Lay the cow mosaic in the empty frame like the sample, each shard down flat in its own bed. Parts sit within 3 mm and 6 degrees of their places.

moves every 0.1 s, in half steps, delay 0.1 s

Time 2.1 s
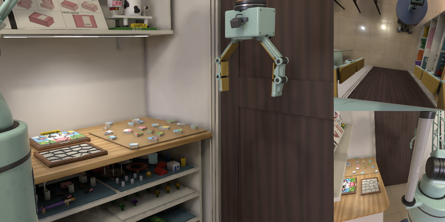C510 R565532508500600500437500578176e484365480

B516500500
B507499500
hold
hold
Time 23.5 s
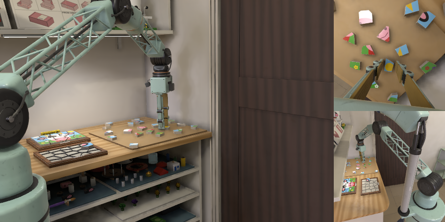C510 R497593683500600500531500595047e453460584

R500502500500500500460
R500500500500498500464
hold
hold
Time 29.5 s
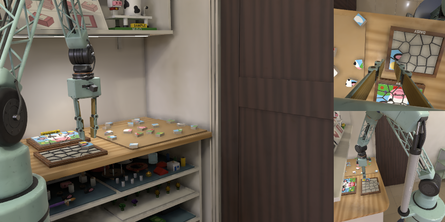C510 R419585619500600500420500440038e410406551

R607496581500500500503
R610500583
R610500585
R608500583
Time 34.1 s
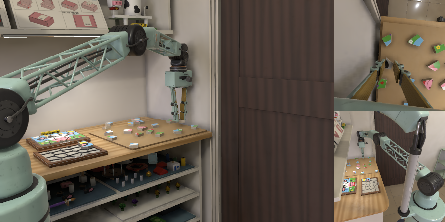C510 R517587695500600500418500443031e464483590

R436480448500542500500
R427488441498548500500
R420496435498556500500
R412496426496562503500
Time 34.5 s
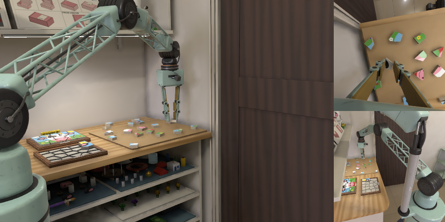C510 R503584684501600502404501473031e454456581

R405496421497566505500
R399496420497568505500
R398498416495568505500
R398498416495568505500
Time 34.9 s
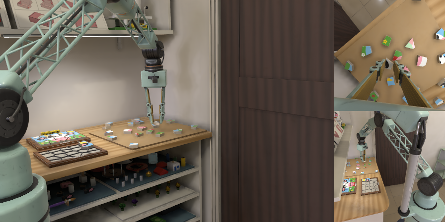C510 R483584667501600503403501522031e442435571

R399498418495570505500
R399498420495570505500
R399498418495570505500
R399498418495570505500
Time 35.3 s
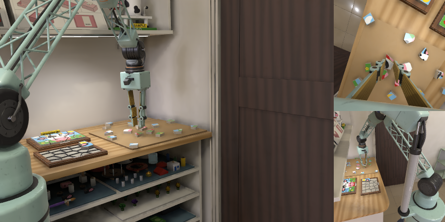C510 R461584650501600502427499568031e430420562

R399498418494570503500
R399500418494570503500
R399498418497570505500
R399498420497568505500
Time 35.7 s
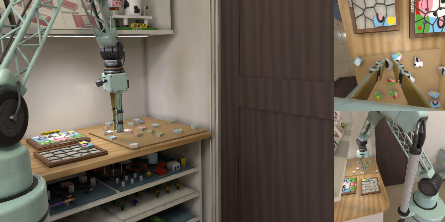C510 R440583632502600502471499596031e418409553

R401498420497568505500
R403500421495568505500
R404502423495566505500
R404506425497566505500
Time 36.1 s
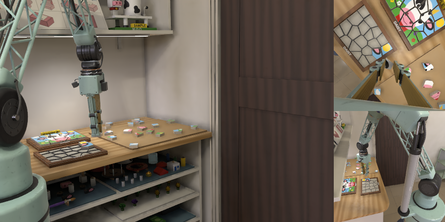C510 R419583615502600502521498598031e406401545

R411510430497562505500
R434510448497544505500
R468508477495520505500
hold
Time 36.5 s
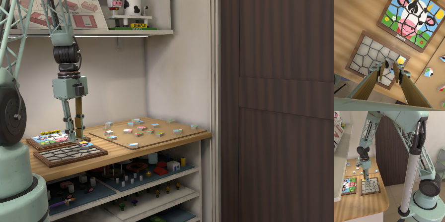C510 R403584601502600502556497583031e399398541

hold
hold
hold
R500500500
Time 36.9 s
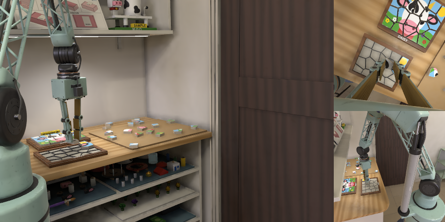C510 R403585602499600500556501583031e400398542

hold
B492500500
B479500500
B468501500
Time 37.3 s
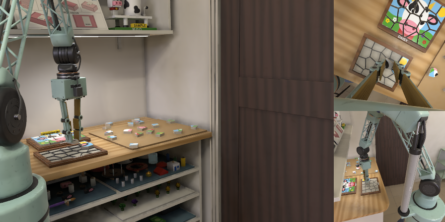C510 R401585600499600499556501583031e397399540

B467501500
R500500500502500498500 B477500500
hold
hold
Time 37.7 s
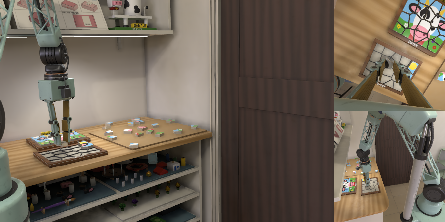C510 R392584593501600501556499583031e388398533

hold
hold
hold
hold
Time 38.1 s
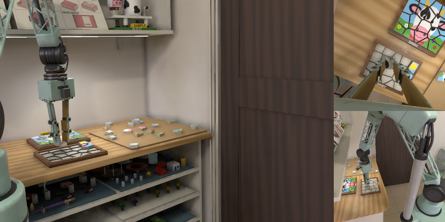C510 R393585594500600500556500583031e389398534

R511502506500510500500
R521506515500518500500
R523508516500520500500
R518506511500516500500
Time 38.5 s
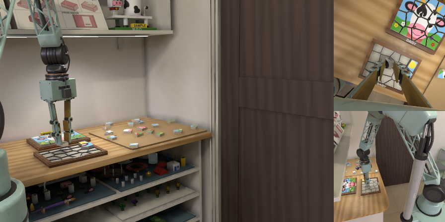C510 R395585596500600500563500578031e391400536

R509502507502510500500
hold
hold
hold
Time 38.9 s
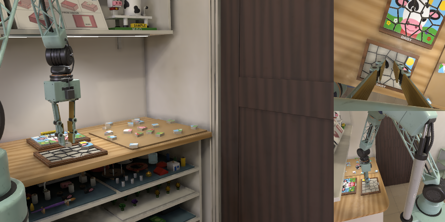C510 R397586597500600500568500573031e392400536

R500508500
R500518500
R500522500
R500520500
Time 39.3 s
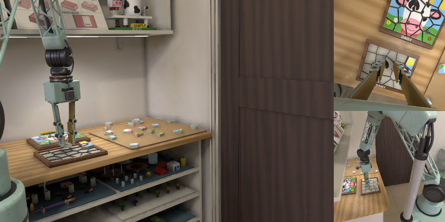C510 R397588597500600500568500573031e392402538

R500516500500500498500
R500512500
R500506500
hold
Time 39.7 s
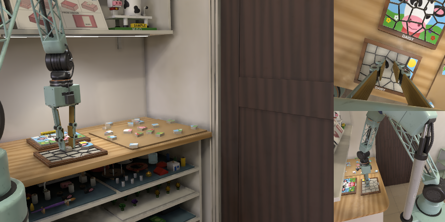C510 R397592597501600500568500573031e392403541

hold
R500500500
hold
hold
